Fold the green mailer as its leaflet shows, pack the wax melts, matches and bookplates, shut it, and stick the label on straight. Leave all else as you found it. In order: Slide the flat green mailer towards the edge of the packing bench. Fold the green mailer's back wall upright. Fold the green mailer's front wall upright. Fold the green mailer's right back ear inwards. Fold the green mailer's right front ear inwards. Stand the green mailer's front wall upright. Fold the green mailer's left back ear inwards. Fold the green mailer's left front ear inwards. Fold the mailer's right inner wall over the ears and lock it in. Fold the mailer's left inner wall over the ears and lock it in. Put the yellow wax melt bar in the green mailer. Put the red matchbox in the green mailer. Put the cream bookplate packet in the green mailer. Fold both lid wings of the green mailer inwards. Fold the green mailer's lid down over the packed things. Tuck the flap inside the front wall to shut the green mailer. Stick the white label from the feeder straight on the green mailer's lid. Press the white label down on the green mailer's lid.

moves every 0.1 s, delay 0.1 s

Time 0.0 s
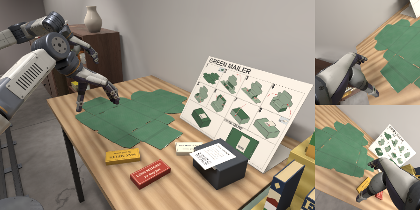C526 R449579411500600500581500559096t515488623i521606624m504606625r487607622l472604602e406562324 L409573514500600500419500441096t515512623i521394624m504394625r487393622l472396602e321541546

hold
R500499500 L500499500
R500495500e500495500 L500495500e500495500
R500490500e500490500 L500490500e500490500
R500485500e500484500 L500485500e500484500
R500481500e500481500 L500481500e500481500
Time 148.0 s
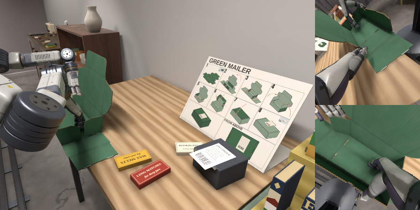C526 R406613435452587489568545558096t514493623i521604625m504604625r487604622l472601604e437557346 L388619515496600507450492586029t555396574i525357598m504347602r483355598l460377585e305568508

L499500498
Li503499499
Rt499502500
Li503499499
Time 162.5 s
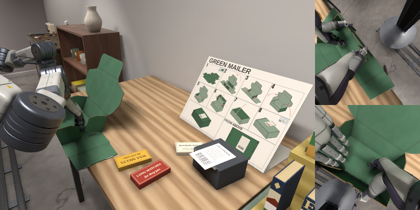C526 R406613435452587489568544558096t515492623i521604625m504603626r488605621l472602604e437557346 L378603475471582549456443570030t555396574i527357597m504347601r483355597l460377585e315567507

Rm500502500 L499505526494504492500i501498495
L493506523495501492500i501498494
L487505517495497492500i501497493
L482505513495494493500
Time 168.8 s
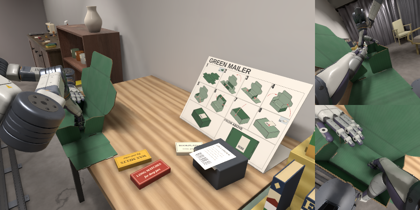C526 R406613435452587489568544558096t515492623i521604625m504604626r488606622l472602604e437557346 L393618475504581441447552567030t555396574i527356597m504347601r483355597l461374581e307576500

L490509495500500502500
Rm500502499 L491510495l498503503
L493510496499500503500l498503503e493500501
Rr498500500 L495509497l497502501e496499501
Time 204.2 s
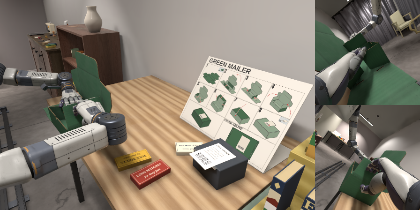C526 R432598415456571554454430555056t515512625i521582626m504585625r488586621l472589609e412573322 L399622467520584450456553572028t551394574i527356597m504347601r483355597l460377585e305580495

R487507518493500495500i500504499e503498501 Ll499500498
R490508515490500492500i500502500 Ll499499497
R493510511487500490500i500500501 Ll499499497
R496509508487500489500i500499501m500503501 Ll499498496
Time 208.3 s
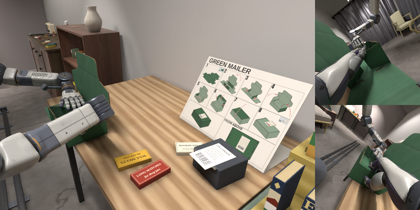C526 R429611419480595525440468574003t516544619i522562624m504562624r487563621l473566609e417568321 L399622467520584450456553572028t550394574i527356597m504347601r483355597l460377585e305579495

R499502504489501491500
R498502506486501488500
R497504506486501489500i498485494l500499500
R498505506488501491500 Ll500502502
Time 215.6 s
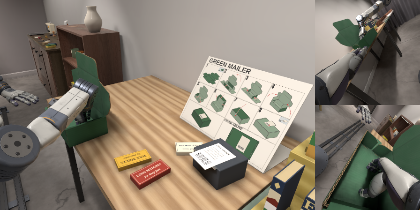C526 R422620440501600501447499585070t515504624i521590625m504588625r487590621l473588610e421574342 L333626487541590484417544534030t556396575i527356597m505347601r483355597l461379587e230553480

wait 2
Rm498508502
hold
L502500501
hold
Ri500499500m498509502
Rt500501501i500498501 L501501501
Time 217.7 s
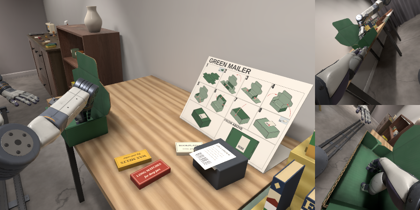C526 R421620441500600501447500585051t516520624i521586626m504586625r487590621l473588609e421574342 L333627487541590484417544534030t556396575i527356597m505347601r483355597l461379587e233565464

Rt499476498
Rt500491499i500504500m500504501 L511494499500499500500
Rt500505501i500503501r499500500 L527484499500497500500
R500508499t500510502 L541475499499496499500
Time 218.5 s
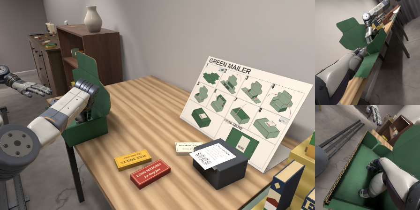C526 R422620440500600501447499585072t515503624i521589626m504590625r487590622l473589609e421574342 L354614486543590487415545527030t556396575i527356597m504347601r483355597l461379587e238567473

Ri499503500 L546474499499495499500e530520513
L545477499499496499500e535524508
Rt500502500 L544481501e539523509
L537487504e535517509
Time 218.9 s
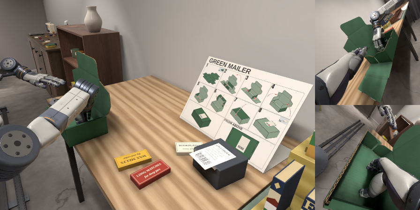C526 R422620441500600501447499585070t515504624i521589626m504590625r487590622l473589609e421574342 L372603485544589489414545522030t556396575i527356597m505347601r483355597l461379587e250574479

Rt501502500 L527493508
L519498509
L514500510
L506501507r499500500
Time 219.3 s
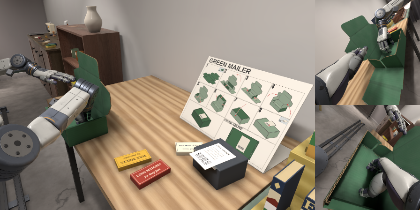C526 R422620441500600501447499585069t515505624i521589626m504590625r487590622l473589609e421574342 L382600488544589489414545522030t556396575i527356597m505347601r483355597l461379587e262579483

Ri499503499 L492502501
L479507496
L470513493500499500500
Rt500501500i501499500m500502502 L464520493500499499500
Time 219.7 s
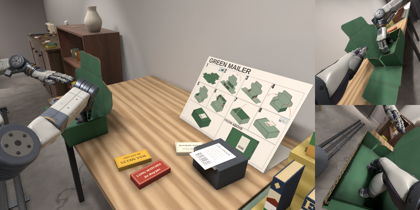C526 R422620441501600501447499585071t515505624i520592625m504589625r487590622l473589609e421574342 L378602487544589489414546522030t556396575i527356597m505347601r482355597l461379587e259578483

Ri501498500 L460527493e461484479
L457531493499499499500
L456533493499499499500
L456533494500499499500
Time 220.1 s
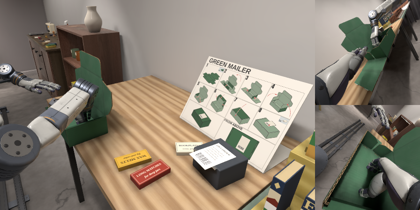C526 R422620441501600501447499585070t515504624i521590625m504589625r487590622l473589609e421574342 L361612484546588489414547520030t556396575i527356597m505347601r482355597l461379587e244572475

L457532494500499499500
Ri500499501 L458531493500499499500
L459531493500499499500
Rm499503503 L463527494
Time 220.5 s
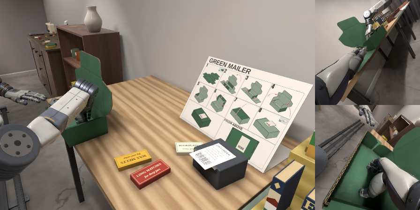C526 R422620441501600501447499585070t515504624i521590625m504589625r487590622l473589609e421574342 L344625481548587490415549519030t556396575i527356597m505347601r482355597l461379587e234567461

Rt499501501 L470522496500500499500
Rm499503502 L481515498
Rt500499500 L491509499
L497504500
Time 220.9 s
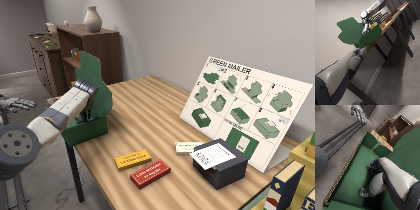C526 R422620441501600502447499585068t515505625i521589626m504588626r487590622l473589609e421574342 L333632480550586490416551518030t556396575i527356597m505347601r482355597l461379587e232567449

L500502500499500501500
Rt500499500m499504502
L501500501
hold
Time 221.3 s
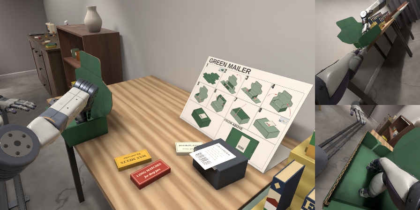C526 R422620441501600502447499585069t515505624i521589626m504588625r487590622l473589609e421574342 L332633479549586489415550518030t556396575i527356597m505347601r482355597l461379587e232567449

Rm499505502
hold
Rm500505501 L501510500500499499500
L501526499500498497500
Rm500506501 L503536498499498496500
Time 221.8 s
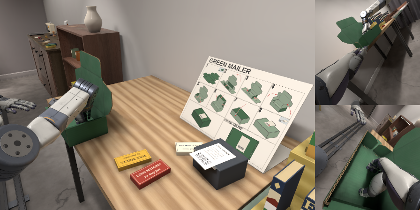C526 R422620441501600502447499585069t515505625i521589626m504589625r487590622l473590609e421574342 L332634479549586490416551518030t556396575i527356597m505347601r482355597l461379587e232567448

L506538499499498496500
Ri500500499 L511529503499498496500
Rt499498499 L517518509499498497500
L522509515500498498500
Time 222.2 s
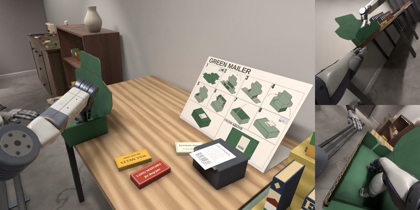C526 R422620441501600501447499585069t515505625i521590626m504589625r487590622l473590609e421574342 L334648479555583490418556515030t556396575i527356597m505347601r482355597l461379587e242576443

L525504518500498498500
Rm499505502 L522498515e511508513
Rt500501500 L515490511
Rt501501501i500500501 L507483507500501501500
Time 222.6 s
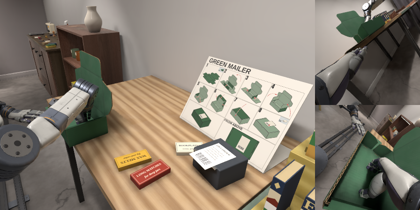C526 R422620441501600501447499585071t514503624i521589625m504589625r487590622l473590609e421574342 L343649485558581491420559512030t556396575i527356597m505347601r482355597l461379587e249582447

L503478505500502501500
L502477505500505502500
Rt501501500 L504478507500508502500m500501502
Rt501501500m499505502 L506479511501512502500
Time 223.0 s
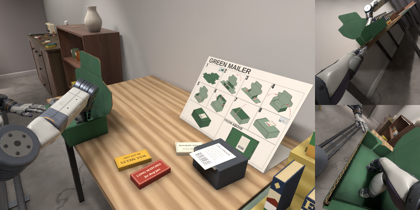C526 R422620441501600501447499585070t514504625i521589626m504589625r487590622l473590609e421574342 L345641487556582489419557515030t556396575i527356597m505347602r482355597l461379587e245579452

L508480513501515502500m499500500
L510481515501517503500m499499498
L513482516501518504500m499498497
Ri500500499 L518482518501519504500e521494550
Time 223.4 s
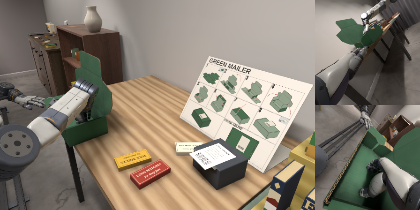C526 R422620441501600501447499585070t515504624i521589626m504589625r487590622l473590609e421574342 L347633491551584480422554532028t556396575i527356597m505349604r482355597l461379587e246576467

L524482520501520503500m499498498
L529481521501519502500
L533482519502518503500
Ri500500501 L534481516502516503500m499497498
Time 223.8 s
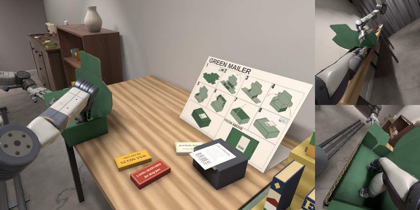C526 R422620441501600501447499585070t515504624i521589625m504589625r487590622l473590609e421574342 L355626498540587470431550553029t556396575i527357597m504349604r482355597l461379587e257575486

L533482512502514503500m500497497
L531483507501511502500m500496496
L528484502502508502500m500496496
Rm500506502 L523487500501505501500m499496495
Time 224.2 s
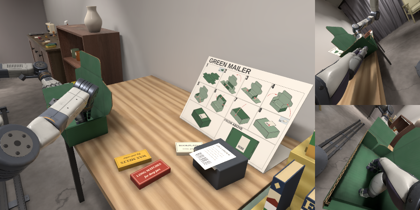C526 R422620441501600501447499585070t515504624i521589626m504589625r487590622l473590609e421574342 L367619503530589465442546567030t556396575i527357597m505347603r482355597l461379587e274575497

L516491499501503501500m499498497
L509495500
Ri500499499
hold
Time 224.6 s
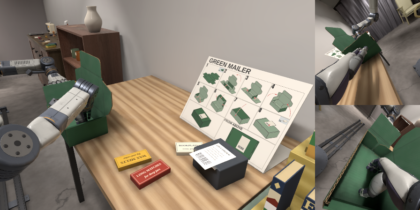C526 R422620441501600501447499585070t515504624i521589626m504589625r487590622l473590609e421574342 L374614503527590465445544571030t556396575i527357597m505346602r482355597l461378587e281574500

Lm499498497
Ri500501500 Lm499497496
Rm499506502 L502500500m499498497
L506497495502500501500m499498496
L511493489504500503500m499497495
L514490485505500504500
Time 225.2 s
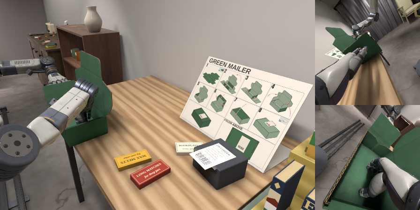C526 R422620441501600501447499585070t515504624i521589625m504589625r487590622l473590609e421574342 L375614502527590466445543571029t556396575i527357597m504347603r482355597l461378587e281574500

L514490485504500504500m499496494
Rm499507501 L511492488503500503500m499497494
L508494491503500502500m499498495
L505497496m500496492
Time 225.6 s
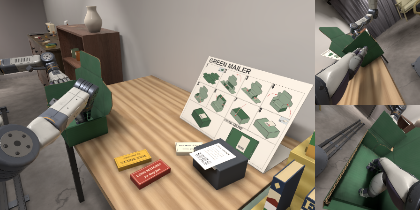C526 R422620441501600501447499585070t515505624i521589625m504589625r487590622l473590609e421574342 L379610496522593471443536573030t556396575i527357597m504347602r482355597l461378587e283574501

Lm500495491
Rm499506502 Lm501495490
Lm501498494
Lm501499498
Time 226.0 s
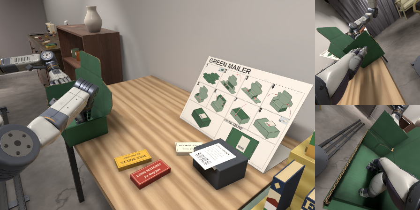C526 R422620441501600501447500585070t515505624i521589625m504590625r487590622l473590609e421574342 L380609495522594473442534574032t556396575i527357597m503343595r482355597l460378587e283574501

Lt503502501i500502502m501505509
Lt519519511i498510510m500507511r501502502
L501501500t521547530i496520518m500520520r502511510l501501501
L501501500500500501500t500576544i495527521m500539524r503519516l505507508
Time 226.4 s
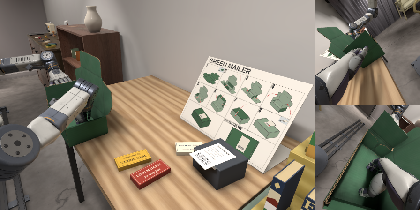C526 R422620441501600501447499585070t515505624i521589625m504589625r487590622l473590609e421574342 L380609495522594473442535574032t561400577i526359600m504346600r482355598l460378587e283574501

Lt457591540i496527517m500536518r504524517l509512512
Rt500499500 Lt445573522i498517509m500523509r503527514l509513511
Lt456539506i499511505m500515504r502520509
Lt481520497i500504502m500509502r501513505l503506504
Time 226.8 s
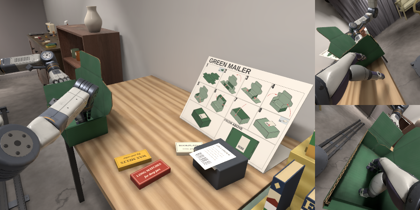C526 R422620441501600501447499585070t515505624i521589625m504589625r487590622l473590609e421574342 L380609495521594473442534574090t539493626i521390622m504385623r486382617l469390598e283574501

Lt490508497m500508501r501504502
Lt494505498
L501500501498500499500t495499500i500503501m500503500r500502500l501502501
L501496501494500495500l501502502
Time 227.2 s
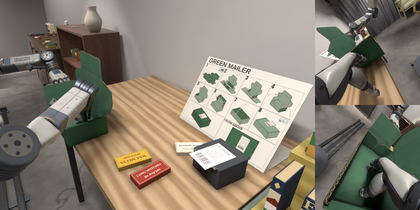C526 R422620441501600501447499585070t515505624i521589625m504589625r487590622l473590609e421574342 L380609495521594473442534574096t517511623i521394624m504395625r488393622l471396602e283574501

L501493501490500492500t499495502r500504500l500503502
Rm499506503 L501491500488500491500t500497501i500503501m500502500
L502491499487500491500t500496501i500504501m499500500r500505500l500503502
L503492498487500491500t500489502i500506502m500502500
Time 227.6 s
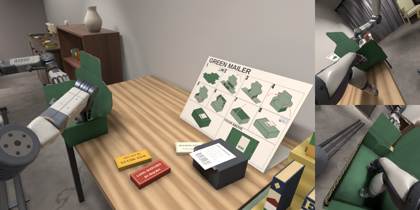C526 R422620441501600501447499585070t515504624i521589625m504589625r487590622l473590609e421574342 L380606495530588463446548569095t515508624i521397625m504398625r488397622l472399604e283576499

Rm499507502 L504492497488500491500t500481503i500509502m500504500r500504500l500502501
L507492493491500493500t501472501i500514502m500507500r500503500l500502501
L511493488494500495500t501479500i500511501r500503500l500502501e505505495
L514493484496500497500t501481498i500510500m500505500r500503500l500503501
